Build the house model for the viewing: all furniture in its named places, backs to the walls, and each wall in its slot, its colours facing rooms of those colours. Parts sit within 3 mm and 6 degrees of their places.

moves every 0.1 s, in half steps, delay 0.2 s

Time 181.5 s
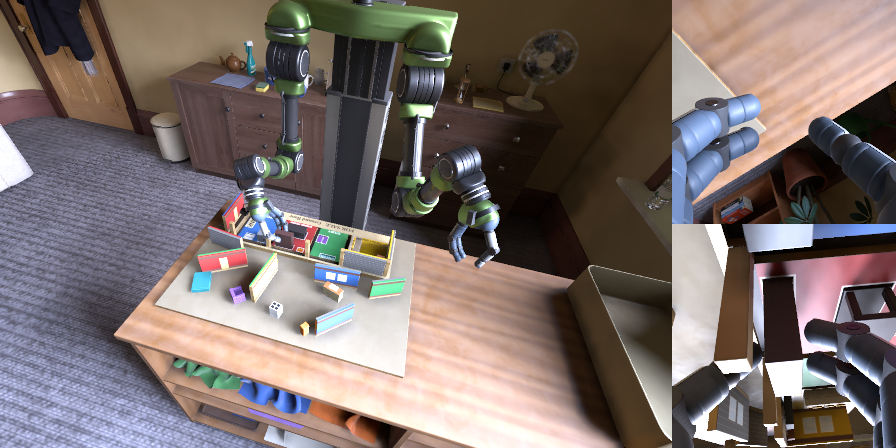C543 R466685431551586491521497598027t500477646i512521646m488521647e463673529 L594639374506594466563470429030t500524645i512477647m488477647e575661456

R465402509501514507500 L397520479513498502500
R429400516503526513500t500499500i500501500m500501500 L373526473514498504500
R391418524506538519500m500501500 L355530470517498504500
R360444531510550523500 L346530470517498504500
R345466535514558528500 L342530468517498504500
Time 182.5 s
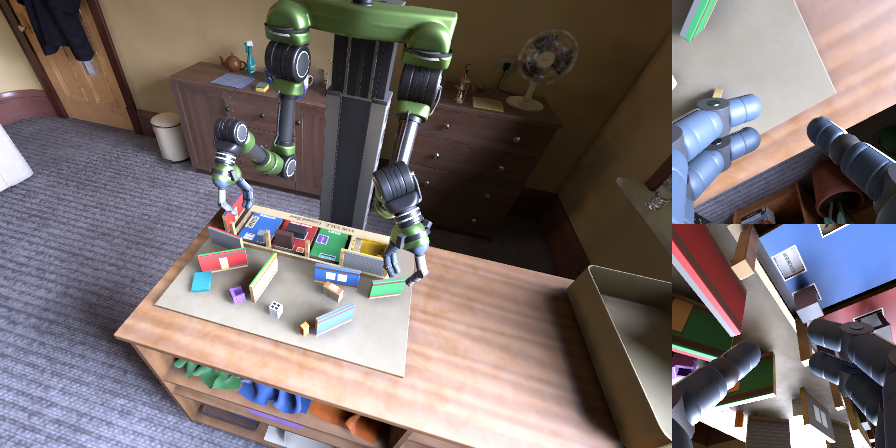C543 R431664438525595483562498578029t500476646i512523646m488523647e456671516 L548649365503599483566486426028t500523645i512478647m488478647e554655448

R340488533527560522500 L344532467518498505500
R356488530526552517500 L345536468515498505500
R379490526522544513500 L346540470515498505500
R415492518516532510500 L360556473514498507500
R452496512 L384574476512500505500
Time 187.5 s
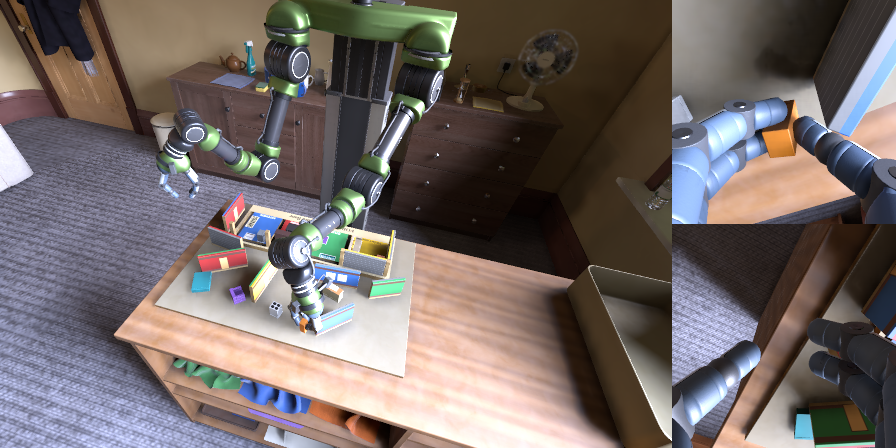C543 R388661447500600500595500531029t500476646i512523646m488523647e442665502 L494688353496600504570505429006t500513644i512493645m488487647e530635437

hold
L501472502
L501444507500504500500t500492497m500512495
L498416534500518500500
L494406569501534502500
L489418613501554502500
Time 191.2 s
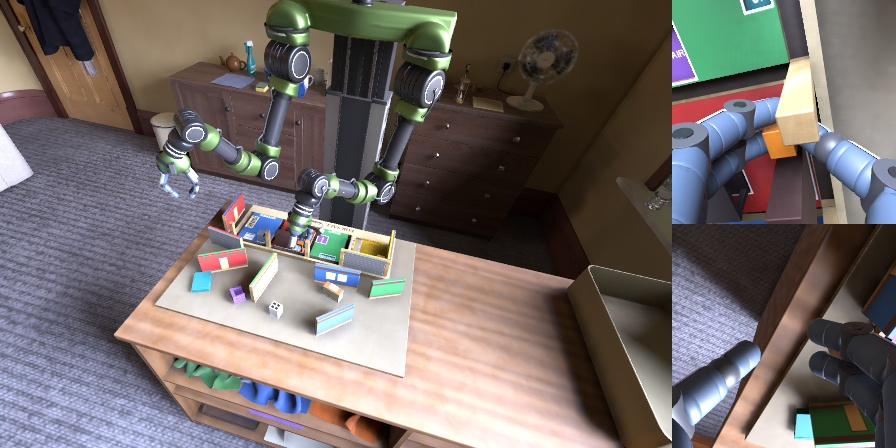C543 R388661447500600500595500531029t500476646i512523646m488523647e442665502 L485691426502600510446509416006t500513644i512493645m488488646e553670486

L501486502
L501494502
hold
hold
L501502502499500498500
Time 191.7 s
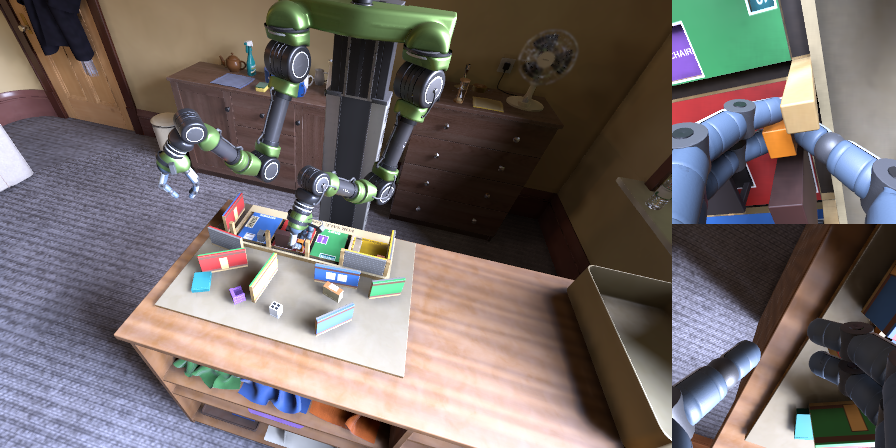C543 R388661447500600500595500531029t500476646i512523646m488523647e442665502 L485689426502600510446509416006t500513644i512493646m488488646e552670486

L500504503500502497500
L500508503t500493497i500500501m500513494
L500510503
L501512502499500498500
L501512502
hold
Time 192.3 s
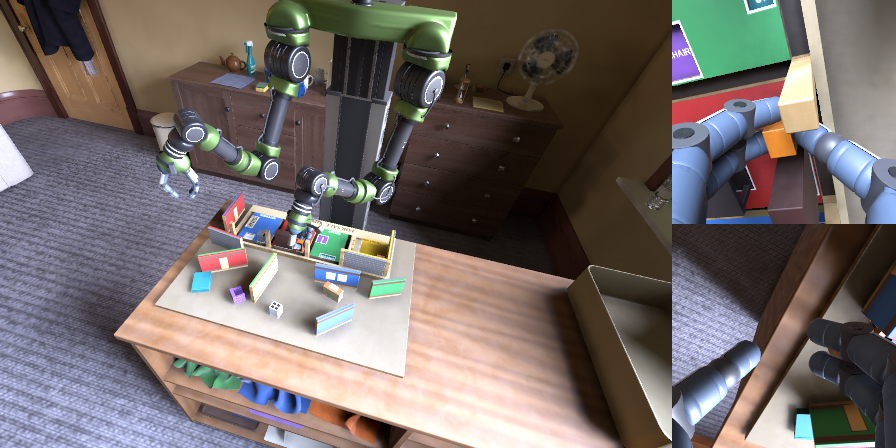C543 R388661447500600500595500531029t500476646i512523646m488523647e442665502 L485690426504599510446510417006t500513644i512493646m488488646e552670486

hold
Lt500493498i500501499
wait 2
L501506502
L501508502
L501508502502500499500
L501508502
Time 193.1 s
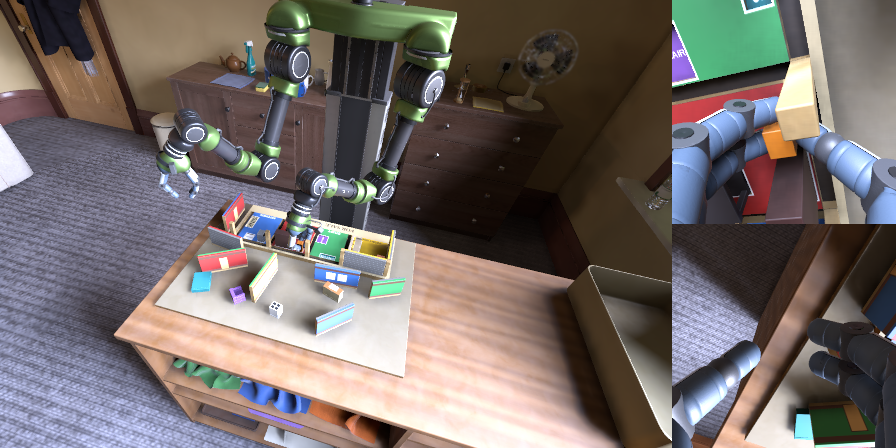C543 R388661447500600500595500531029t500476646i512523646m488523647e442665502 L484691426504600509446510416006t500513644i512492646m488488646e552670486

Lm500512496
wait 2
Lm500514495
L501498502
L503486503
L503482503
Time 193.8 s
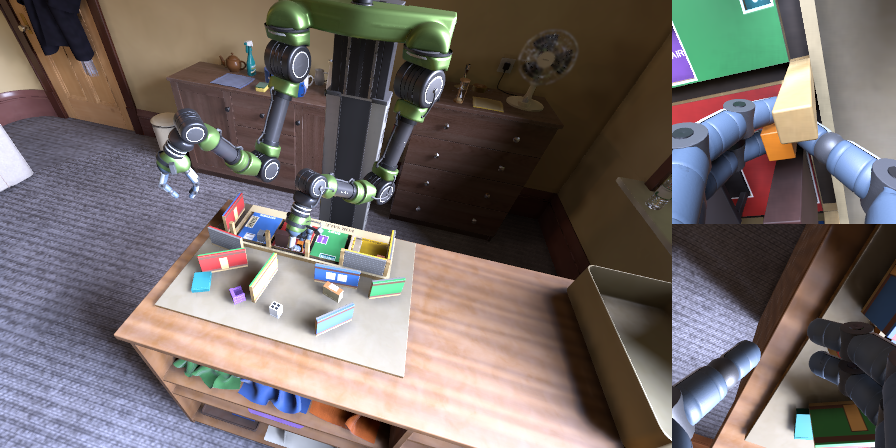C543 R388661447500600500595500531029t500476646i512523646m488523647e442665502 L484692426505599510446511417006t500513644i512492646m488487646e552670486

L501482502
hold
hold
L503498500
hold
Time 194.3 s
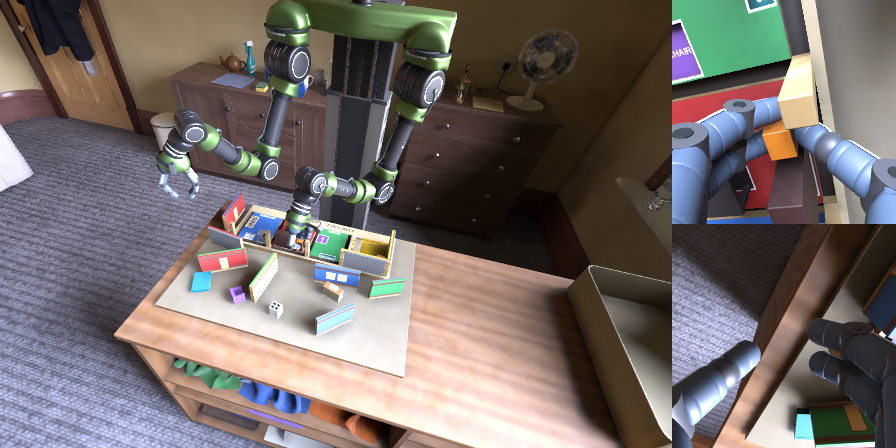C543 R388661447500600500595500531029t500476646i512523646m488523647e442665502 L484689426505599510446511417006t500514645i512492646m488488646e551670485

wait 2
L503502503498502501500
L503504503500504503500
L503508503
L503510500
L503512500
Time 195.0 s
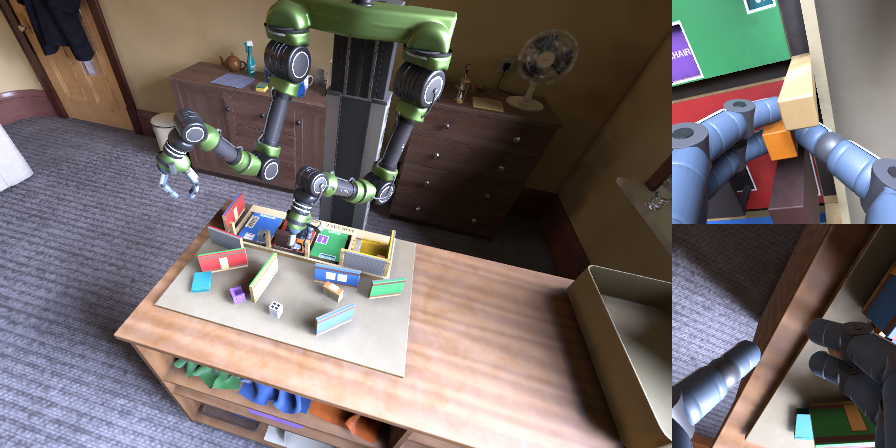C543 R388661447500600500595500531029t500476646i512523646m488523647e442665502 L484690426504599509445510417006t500514645i512492646m488488646e551670486

L503512500
hold
hold
L501504502
hold
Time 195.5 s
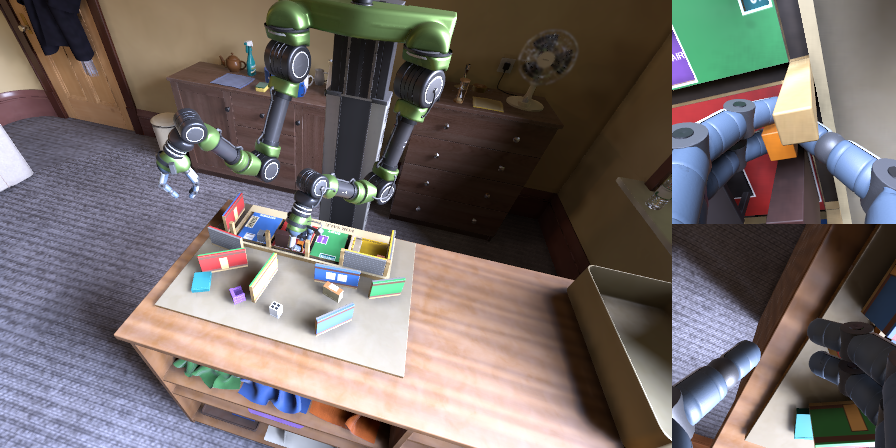C543 R388661447500600500595500531029t500476646i512523646m488523647e442665502 L485692426504599510444510418006t500513644i512492646m488488646e552670486

hold
L501506502
L500510503497500500500
Lm500512495
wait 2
Lm500513494
hold
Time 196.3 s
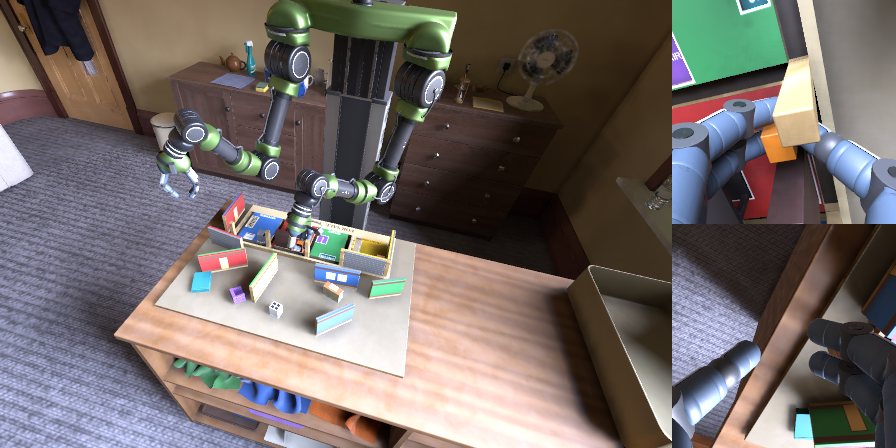C543 R388661447500600500595500531029t500476646i512523646m488523647e442665502 L484692426504600508444509417006t500513644i512492646m488488646e553670487

hold
L503492503
L504482502
L504480502
hold
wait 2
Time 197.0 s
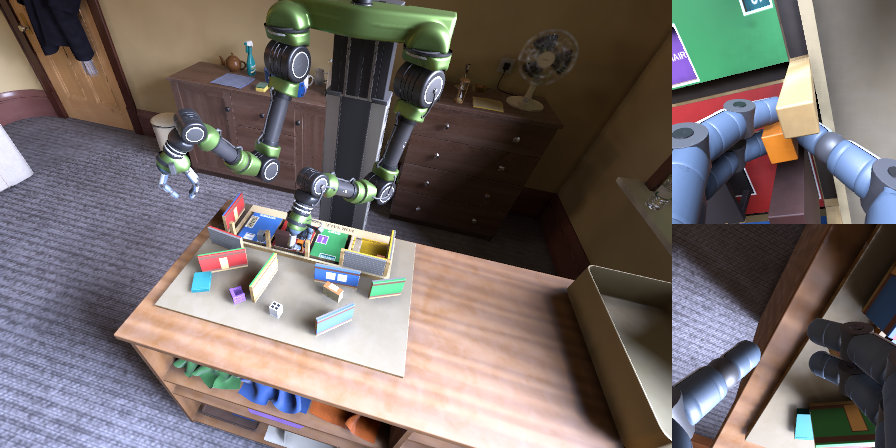C543 R388661447500600500595500531029t500476646i512523646m488523647e442665502 L485690426504600508444509417006t500514645i512492646m488488646e552670486

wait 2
L500502500500502500500
L500506500
L500510500
L500510500499502498500
L501512502
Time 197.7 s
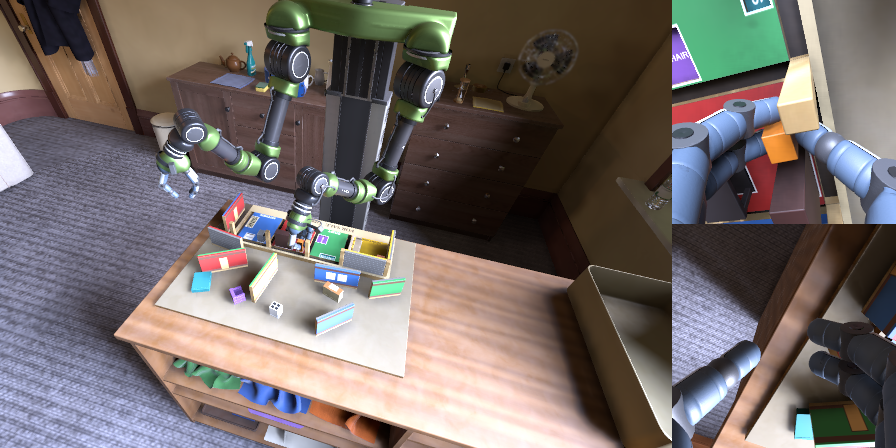C543 R388661447500600500595500531029t500476646i512523646m488523647e442665502 L485690426504600508444509418006t500514645i512492646m488488646e552670486

L501510502
L503508500
hold
hold
L500506500
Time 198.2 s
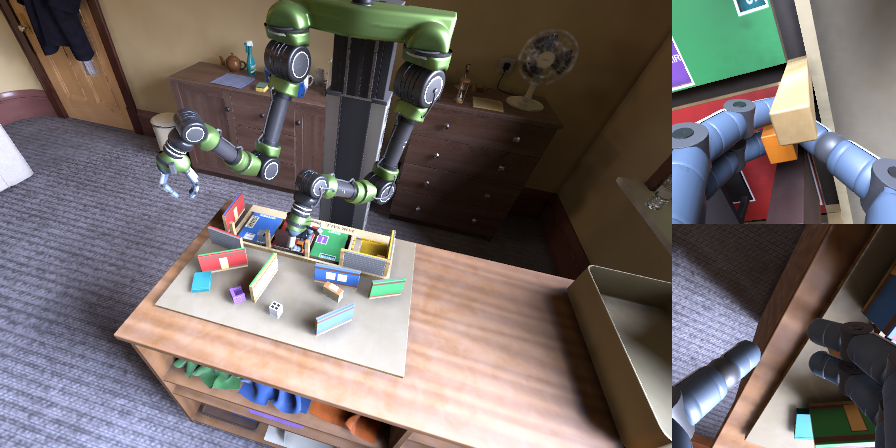C543 R388661447500600500595500531029t500476646i512523646m488523647e442665502 L484692426505600508443509418006t500513644i512492646m488488646e552670487

L500508500
Lm500512496
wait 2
L501494502m500514495
L504482502
L503480503
hold
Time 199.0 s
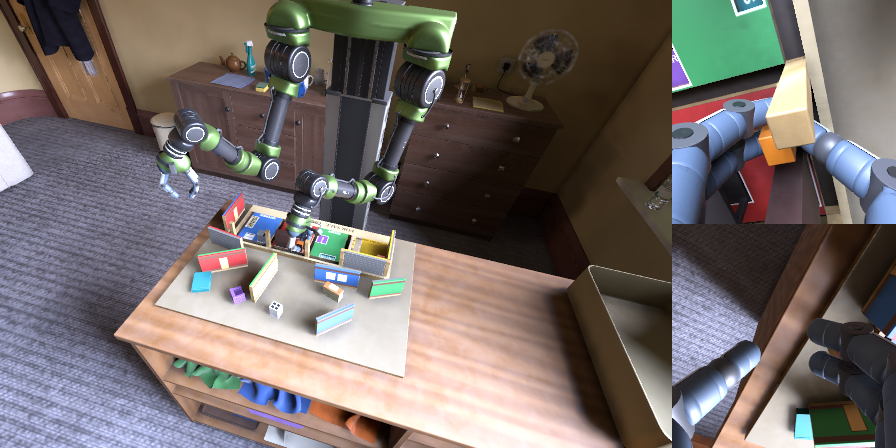C543 R388661447500600500595500531029t500476646i512523646m488523647e442665502 L484693426505600508443509418006t500513644i512492646m488487646e552670486

L503492503
hold
hold
hold
L503502503498500501500
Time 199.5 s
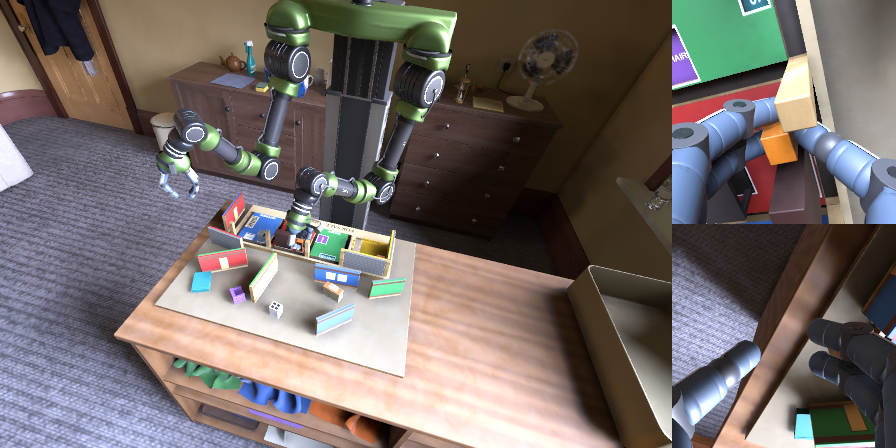C543 R388661447500600500595500531029t500476646i512523646m488523647e442665502 L484690426505600508443509418006t500513644i512492646m488488646e552670486

L504506505
L504510505
L503510503
L501510502
L501510502
hold
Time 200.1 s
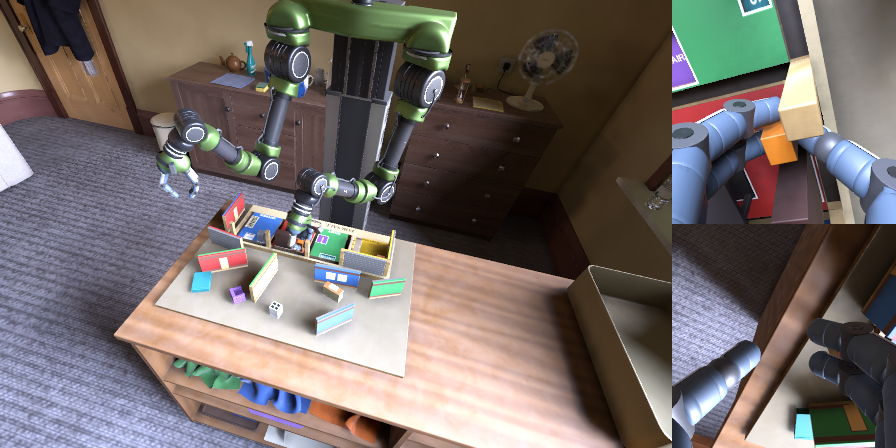C543 R388661447500600500595500531029t500476646i512523646m488523647e442665502 L485691426505600507443508418006t500513644i512492646m488488646e553670487

hold
L503508503
hold
hold
L503494503
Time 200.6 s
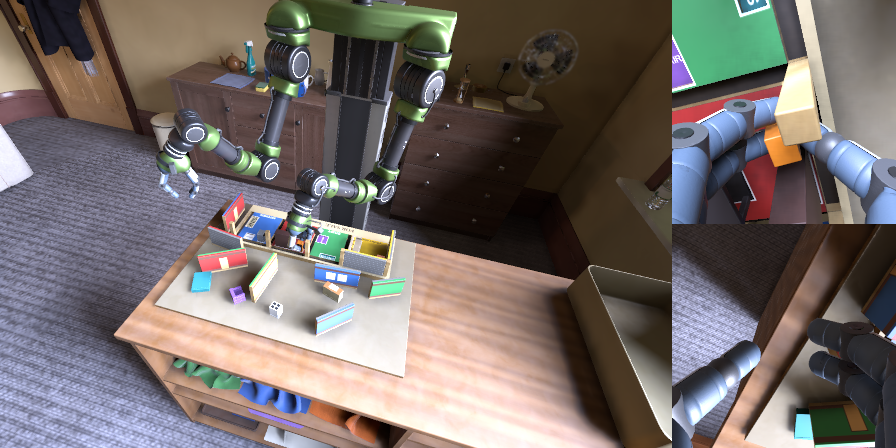C543 R388661447500600500595500531029t500476646i512523646m488523647e442665502 L485692426504600507443508418006t500514645i512493646m488489646e553670487

L503486503
L503484503
hold
hold
Lt500493497i500499500m500511495
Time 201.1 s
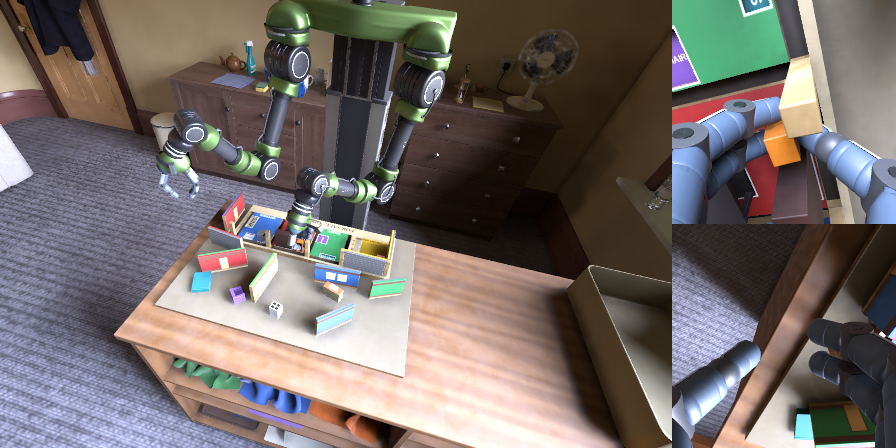C543 R388661447500600500595500531029t500476646i512523646m488523647e442665502 L485691426505600507443509418007t500514645i512493646m488488646e553670487

Lt500495498i500498500m500509496
hold
hold
hold
L500498500
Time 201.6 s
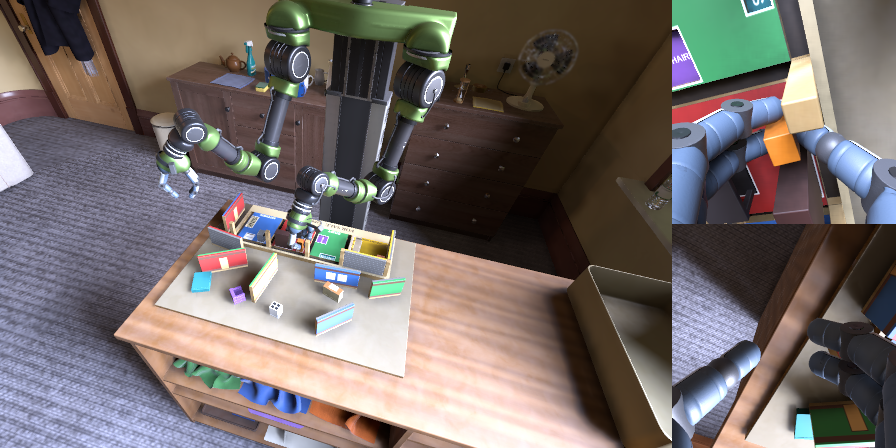C543 R388661447500600500595500531029t500476646i512523646m488523647e442665502 L485690426505600507443509418008t500514645i512491646m488488646e552670487

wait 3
L503500500497502503500
L501502502494502505500
L503502503492504507500
L503502503
L503502503494502505500
